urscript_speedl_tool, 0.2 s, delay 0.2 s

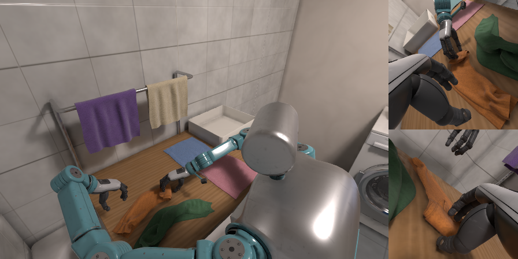R -129 735 658, -39 91 -9, -89 -40 -19, 43, tips 15 18 124, 21 76 125, 4 76 126. L -315 630 501, 1 100 0, -66 1 -75, 50, tips 15 -14 124, 21 -79 126, 4 -79 125. Base. Camera 762, -1 51 86, 100 1 0

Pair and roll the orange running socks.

speedl(in_tool([0.000, 0.008, 0.010, -0.08, 0.01, 0.00]), a=5) # right
rq_move(185) # right
set_thumb([0.001, 0.023, -0.002]) # right
set_index([0.000, -0.019, 0.000]) # right
set_middle([0.000, -0.022, 0.000]) # right
speedl(in_tool([0.000, 0.000, 0.000, 0.00, 0.00, 0.00]), a=5) # left
rq_move(121) # left
set_thumb([0.000, 0.000, 0.000]) # left
set_index([0.000, 0.000, 0.000]) # left
set_middle([0.000, 0.000, 0.000]) # left
set_base([0.000, 0.000, 0.00])
